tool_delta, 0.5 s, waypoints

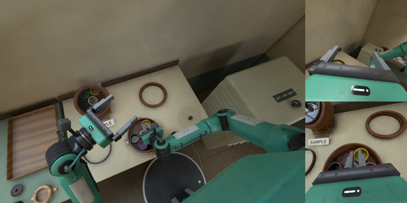R -22 792 203, -41 62 67, 86 2 50, 13. L -90 428 166, 68 7 73, 73 -14 -67, 110. Camera 871, 3 91 41, 100 -3 0

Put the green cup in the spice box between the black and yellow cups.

R431645379519498480509 L500501501500500500500
